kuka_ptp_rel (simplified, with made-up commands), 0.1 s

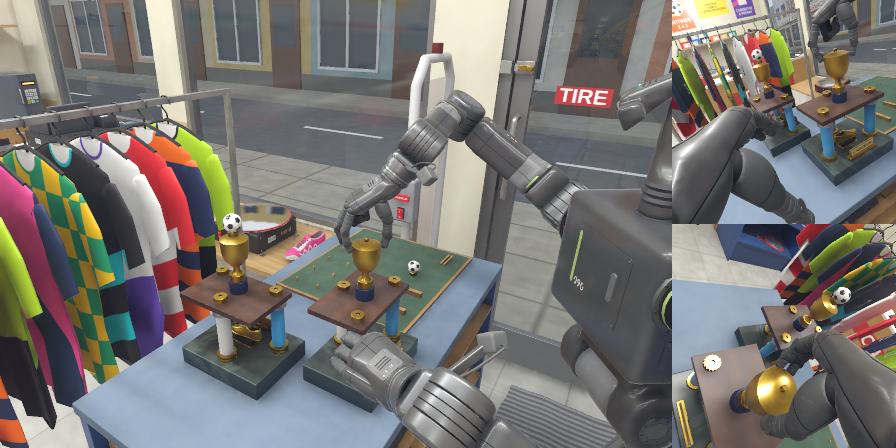R joints 130 35 -108 106 88 -73 65, 481 -110 1211, 0 -5 -100, 100 9 0, 55, tips 15 7 124, 25 78 126, 6 77 125, -10 43 56, -22 42 51. L joints 53 51 -32 97 110 -67 -12, 475 174 1138, -10 -56 -82, -64 67 -38, 96, tips 15 12 123, 21 -106 124, 4 -106 125, -13 -107 122, -28 -104 102. Torso joints 354. Base. Camera 563 691 1606, -3 -91 -40, -100 3 0

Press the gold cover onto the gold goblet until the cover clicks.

R: PTP_REL {A1 0.13, A2 0.10, A3 0.10, A4 -0.10, A5 0.19, A6 -0.14, A7 -0.25}
R: GRIP(58.8)
R: SET_thumb({thumb_x -0.1, thumb_y -1.2, thumb_z 0.0})
R: SET_index({index_x 0.1, index_y 1.5, index_z 0.1})
